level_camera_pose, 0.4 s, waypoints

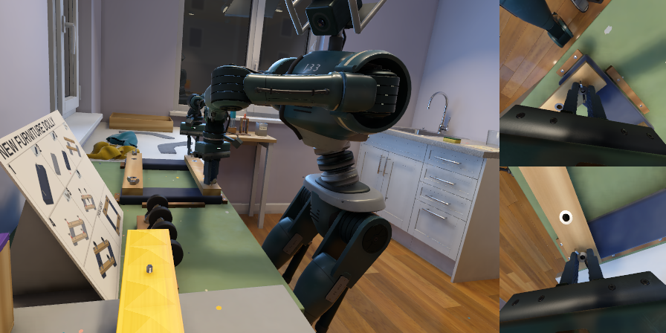R -209 299 1403, 0 100 0, -99 0 -14, 17. L -92 303 1034, 0 100 -1, -64 -1 -77, 17. Base. Camera 370, 3 23 97, 99 -11 0
R448575601500600500401500486017 L477576508500600499436499423017 B500500500

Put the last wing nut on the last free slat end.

R448575601500600500401500486012 L477576509500600499436500423012
